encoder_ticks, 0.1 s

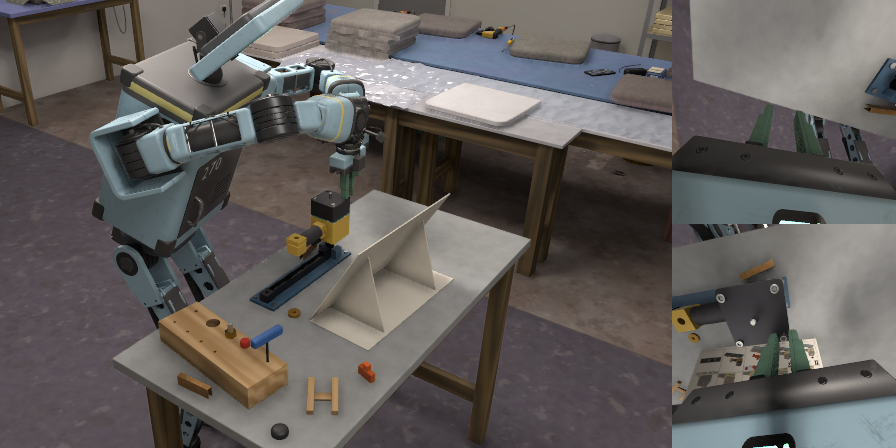R joints 132 -7 -110 83 -65 71 92, 427 106 203, 0 1 -100, 18 98 1, 15. L joints 96 76 -80 130 83 -88 45, 361 339 145, 1 0 -100, -16 -99 0, 29. Torso joints 452. Base. Camera 998 -1499 1042, -31 82 -48, 93 36 2
3552,1969,791,2991,1308,2856,3096,15,3137,2915,1134,3529,2998,1044,2555,29,452,0,0,2048

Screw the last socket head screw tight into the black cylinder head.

3523,1981,824,2996,1264,2881,2807,15,3137,2915,1134,3529,2998,1044,2555,29,452,0,0,2048
